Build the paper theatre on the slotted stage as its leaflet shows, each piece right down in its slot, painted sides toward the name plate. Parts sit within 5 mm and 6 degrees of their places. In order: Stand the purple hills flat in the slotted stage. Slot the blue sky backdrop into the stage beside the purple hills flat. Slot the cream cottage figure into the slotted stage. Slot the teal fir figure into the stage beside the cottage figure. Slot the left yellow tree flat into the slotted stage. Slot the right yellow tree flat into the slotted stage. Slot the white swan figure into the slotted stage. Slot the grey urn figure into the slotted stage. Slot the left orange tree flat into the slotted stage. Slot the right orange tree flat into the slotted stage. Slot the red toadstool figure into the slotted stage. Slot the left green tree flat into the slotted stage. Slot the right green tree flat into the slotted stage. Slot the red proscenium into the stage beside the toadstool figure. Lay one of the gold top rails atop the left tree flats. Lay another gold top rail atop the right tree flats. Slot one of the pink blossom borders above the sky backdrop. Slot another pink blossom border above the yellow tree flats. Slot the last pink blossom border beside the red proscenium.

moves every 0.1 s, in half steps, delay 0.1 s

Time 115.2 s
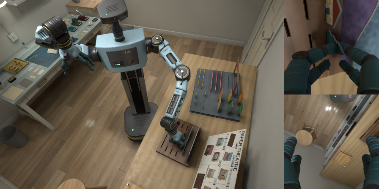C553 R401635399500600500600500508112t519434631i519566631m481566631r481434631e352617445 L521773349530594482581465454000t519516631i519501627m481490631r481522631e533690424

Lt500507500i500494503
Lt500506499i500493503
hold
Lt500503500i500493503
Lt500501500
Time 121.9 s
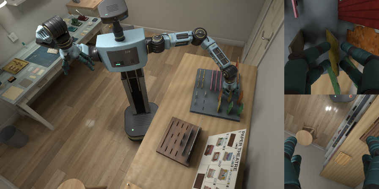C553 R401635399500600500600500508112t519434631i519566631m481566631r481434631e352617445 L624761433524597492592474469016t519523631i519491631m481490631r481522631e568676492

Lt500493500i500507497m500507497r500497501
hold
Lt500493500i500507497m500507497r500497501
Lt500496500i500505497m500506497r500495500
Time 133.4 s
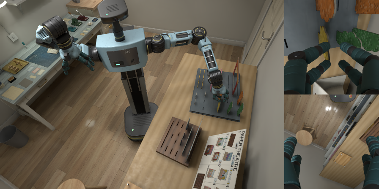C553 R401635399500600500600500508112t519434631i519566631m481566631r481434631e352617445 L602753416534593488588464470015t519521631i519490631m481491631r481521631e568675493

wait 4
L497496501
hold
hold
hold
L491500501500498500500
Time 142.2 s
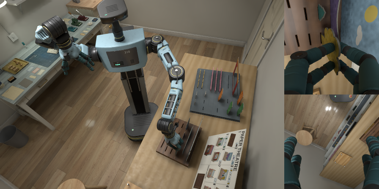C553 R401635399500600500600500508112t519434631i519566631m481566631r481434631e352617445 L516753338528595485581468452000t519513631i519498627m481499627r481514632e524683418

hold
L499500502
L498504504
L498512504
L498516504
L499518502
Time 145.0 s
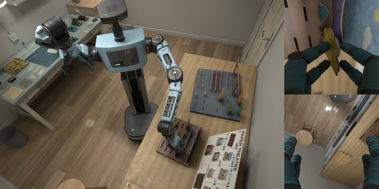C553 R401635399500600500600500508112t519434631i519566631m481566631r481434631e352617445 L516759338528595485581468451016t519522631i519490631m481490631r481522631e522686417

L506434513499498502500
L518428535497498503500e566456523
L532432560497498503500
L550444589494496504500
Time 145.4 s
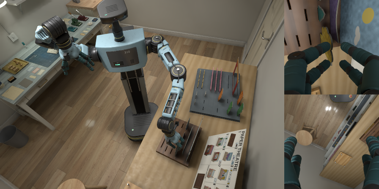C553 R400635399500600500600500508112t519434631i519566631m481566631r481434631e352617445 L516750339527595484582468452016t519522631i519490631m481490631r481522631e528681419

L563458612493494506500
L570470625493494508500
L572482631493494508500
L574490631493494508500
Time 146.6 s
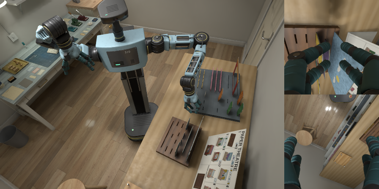C553 R401635399500600500600500508112t519434631i519566631m481566631r481434631e352617445 L551744395519593468589470466016t519522631i519490631m481490631r481523631e569675482

L578532622488492508500e464488647
L576534621488492508500e453484638
L577538620488494508500e447482621
L577542620489494506500
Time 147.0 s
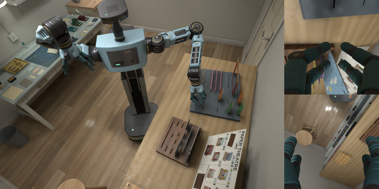C553 R401635399500600500600500508112t519434631i519566631m481566631r481434631e352617445 L564750415515591462592473472016t519522631i519490631m481490631r481523631e564672507

L576546615489494506500
L572552609491494505500
L566556598491494505500e472490538
L554558580e486498518
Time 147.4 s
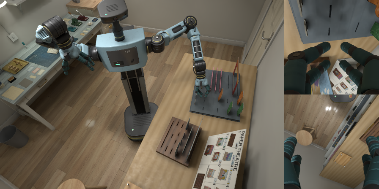C553 R401635399500600500600500508112t519434631i519566631m481566631r481434631e352617445 L576757433513589457594475476016t519522631i519490631m481490631r481523631e556669521

L541558560496496500500
L524548538
L511538520500498500500
hold
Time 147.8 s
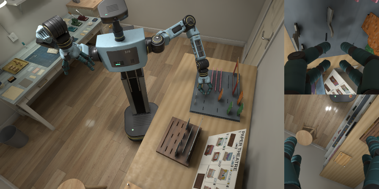C553 R401635399500600500600500508112t519434631i519566631m481566631r481434631e352617445 L584767444512588454595476479016t519522631i519490631m481490631r481523631e554669523

L498510504500500500500
hold
hold
hold
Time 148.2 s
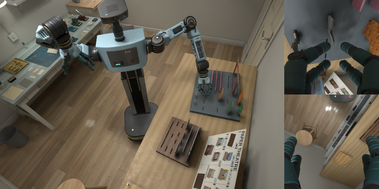C553 R401635399500600500600500508112t519434631i519566631m481566631r481434631e352617445 L585770445512588454595476479016t519522631i519490631m481490631r481523631e555670522

hold
hold
L496498498
hold
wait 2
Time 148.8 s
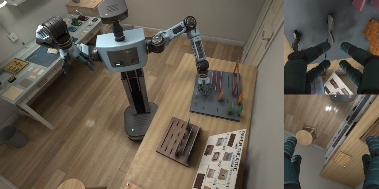C553 R401635399500600500600500508112t519434631i519566631m481566631r481434631e352617445 L584770445512588454595476479016t519522631i519490631m481490631r481523631e555670522

hold
L496510498
L494522498499500502500
L494532498
L496536500
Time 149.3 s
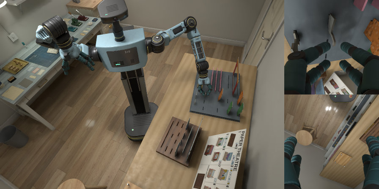C553 R401635399500600500600500508112t519434631i519566631m481566631r481434631e352617445 L584771444512588454595476479016t519522631i519490631m481490631r481523631e556670521

L497538501
L497534501
L498524504
hold
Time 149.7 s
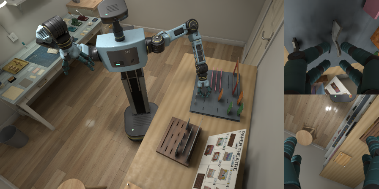C553 R401635399500600500600500508112t519434631i519566631m481566631r481434631e352617445 L584778444511588454595477479016t519522631i519490631m481490631r481523631e558673517

L498504504
hold
hold
hold
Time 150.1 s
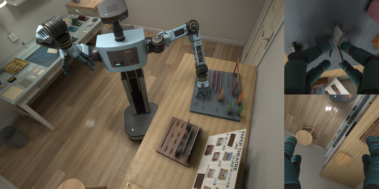C553 R401635399500600500600500508112t519434631i519566631m481566631r481434631e352617445 L584780444511588454595477479016t519522631i519490631m481490631r481523631e559673516

Lt500494500i500507497
hold
Li500507497
Li500507497
Li500506497
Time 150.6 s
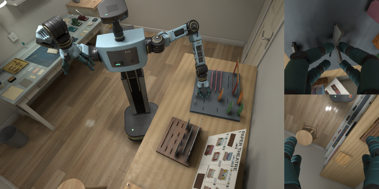C553 R401635399500600500600500508112t519434631i519566631m481566631r481434631e352617445 L584780444511588454595477479003t519517631i519497628m481490631r481523631e559673516

hold
Li500504497
Li500504497
Li500504497
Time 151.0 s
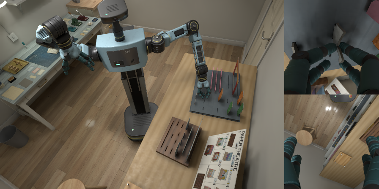C553 R401635399500600500600500508112t519434631i519566631m481566631r481434631e352617445 L584780444511588454595477479000t519517631i519501626m481490631r481523631e559673516

hold
hold
L497490501t500498500
L497484501
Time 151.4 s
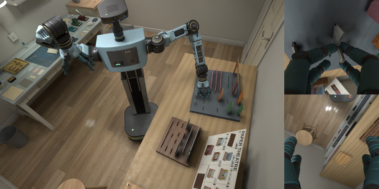C553 R401635399500600500600500508112t519434631i519566631m481566631r481434631e352617445 L584780444511588454595477479000t519517631i519502625m481490631r481523631e559673516

L497474501
L497468501
L497464501
L497466501
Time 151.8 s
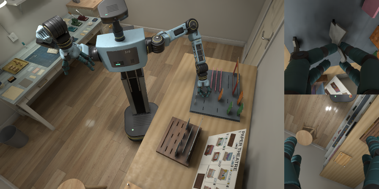C553 R401635399500600500600500508112t519434631i519566631m481566631r481434631e352617445 L584776444511588454595477479000t519517632i519502625m481490631r481523631e558672518

L497476501
hold
hold
hold
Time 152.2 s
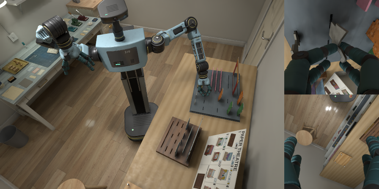C553 R401635399500600500600500508112t519434631i519566631m481566631r481434631e352617445 L584772444511588454595477479000t519517632i519502625m481490631r481523631e557670520

hold
L489492489e498506504
L476486473e499510502
L461478452499500497500e502522501
L446472435500502496500
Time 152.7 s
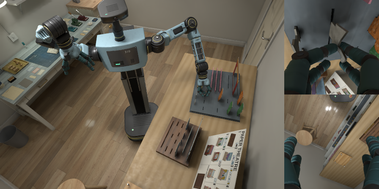C553 R401635399500600500600500508112t519434631i519566631m481566631r481434631e352617445 L582771442511588454595477479000t519517632i519502625m481490631r481523631e556671520

L432464416
L422458404498504495500
L413456400498504495500
L407454400499504493500
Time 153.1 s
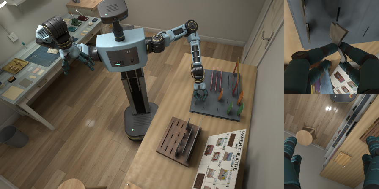C553 R401635399500600500600500508112t519434631i519566631m481566631r481434631e352617445 L571766428513588454594475478000t519517632i519502625m481490631r481523631e558675518

L401454404497504492500
L394454410497504492500e539504408
L388456416497504492500e541490389
L382462418499506493500
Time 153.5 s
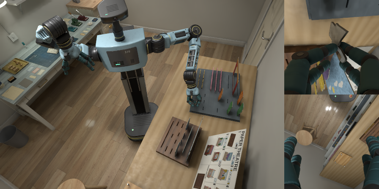C553 R401635399500600500600500508112t519434631i519566631m481566631r481434631e352617445 L555758412516587453592470476000t519517632i519502625m481490631r481523631e563679507

L381472415498506495500
L385482410498506495500
L395496401496506494500
L405508393497504492500
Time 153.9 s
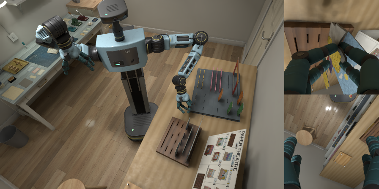C553 R401635399500600500600500508112t519434631i519566631m481566631r481434631e352617445 L537754398517586452591467473000t519517632i519502625m481490631r481523631e568677484

L417522384499504493500
L429534383498504495500
L441546385498504495500
L454554395497504497500e433518382
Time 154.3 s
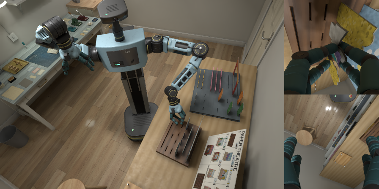C553 R401635399500600500600500508112t519434631i519566631m481566631r481434631e352617445 L524758378520585451589463472000t519517632i519502625m481490631r481523631e564676455

L467556416497504497500e438524408
L479556440
L488546465
L496536483
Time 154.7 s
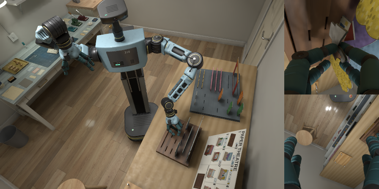C553 R401635399500600500600500508112t519434631i519566631m481566631r481434631e352617445 L518768365521584450587461471000t519517632i519502625m481490631r481523631e554680439

L500522496
hold
L501504503
hold
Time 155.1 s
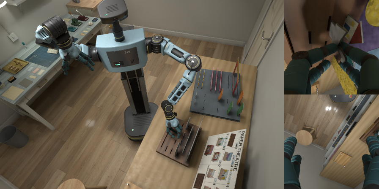C553 R401635399500600500600500508112t519434631i519566631m481566631r481434631e352617445 L518772363520584449587461471000t519517632i519502625m481490631r481523631e551682436

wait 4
L501498503501500498500
hold
L501498503
hold
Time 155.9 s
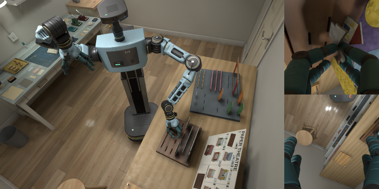C553 R401635399500600500600500508112t519434631i519566631m481566631r481434631e352617445 L518772363521584450587461470000t519517632i519502625m481490631r481523631e551682436

hold
L499502502
L499506502
L499508502
L498510504
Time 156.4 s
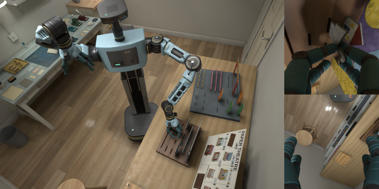C553 R401635399500600500600500508112t519434631i519566631m481566631r481434631e352617445 L518772363521584450587460470000t519517632i519502625m481490631r481523631e551683436

L499510502
L499512502
L499512502
L499514502
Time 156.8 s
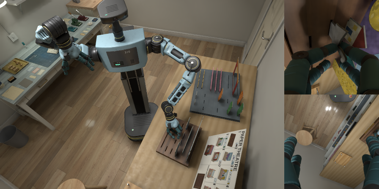C553 R401635399500600500600500508112t519434631i519566631m481566631r481434631e352617445 L518774363521584450587460470000t519517632i519502625m481490631r481523631e550684436

L499514502
L499514502
L499514502
L499512502502498501500
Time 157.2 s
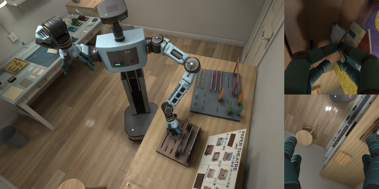C553 R401635399500600500600500508112t519434631i519566631m481566631r481434631e352617445 L518777363521584450587460470000t519517632i519502625m481490631r481523631e550685435

L499510502
hold
hold
hold
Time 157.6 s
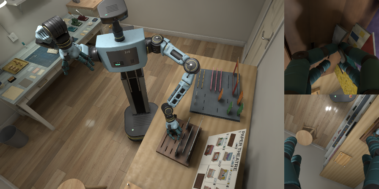C553 R401635399500600500600500508112t519434631i519566631m481566631r481434631e352617445 L518779363521584451587461471000t519517632i519502625m481490631r481523631e549686435

Lt500507500i500495503
Lt500505499i500493503
Lt500504498
Lt500504500i500495503
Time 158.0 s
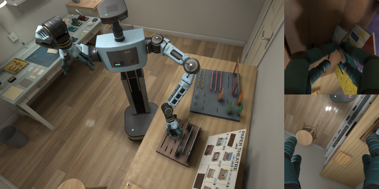C553 R401635399500600500600500508112t519434631i519566631m481566631r481434631e352617445 L518779363521584451587461471007t519522631i519498627m481490631r481523631e549686435

Lt500502500
Lt500500501
Li500498502
hold
Li500498502
hold
Li500497502
Li500496502
Li500495502
Li500494502
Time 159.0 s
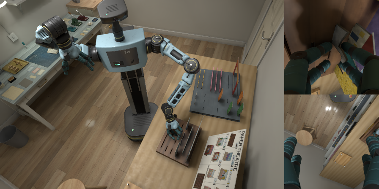C553 R401635399500600500600500508112t519434631i519566631m481566631r481434631e352617445 L518779363521584451587461471013t519523631i519493631m481490631r481523631e549686435

L499492502
L499482502i500495501
L499462502e507480503
L498442504i500500499e514468508
L503428514501500498500i500503499e523460518
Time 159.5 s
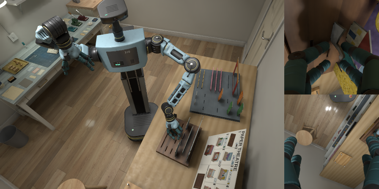C553 R401635399500600500600500508112t519434631i519566631m481566631r481434631e352617445 L518776363521584451587461471018t519523631i519489632m481490631r481523631e550685435

L508426533503500497500e531460530
L515428558505498498500e540466546
L526436586508496497500e549468565
L537444606510494496500e553476582
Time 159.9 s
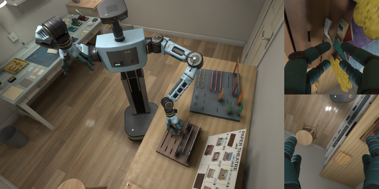C553 R401635399500600500600500508112t519434631i519566631m481566631r481434631e352617445 L520765367522585452587461471015t519523631i519491631m481490631r481523631e555678440

L545454618512494496500e552480595
L554466621515494495500
L563476621517492496500
L574488616517492494500
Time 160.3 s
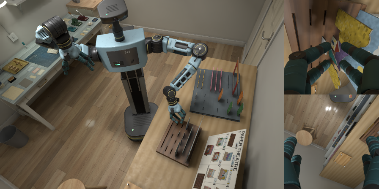C553 R401635399500600500600500508112t519434631i519566631m481566631r481434631e352617445 L527756385525587457587461471015t519523631i519491631m481490631r481523631e563675455

L585498610517492494500
L592508604518492492500
L598516600520492493500
L595522601519492495500
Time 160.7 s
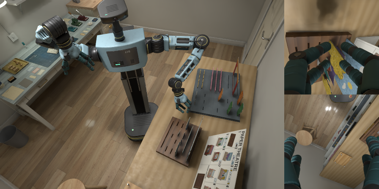C553 R401635399500600500600500508112t519434631i519566631m481566631r481434631e352617445 L540755403529590467587461471015t519523631i519492631m481490631r481523631e568676476

L592526604517492494500
L582528611516492493500
L571528617516492493500
L560528619513492494500
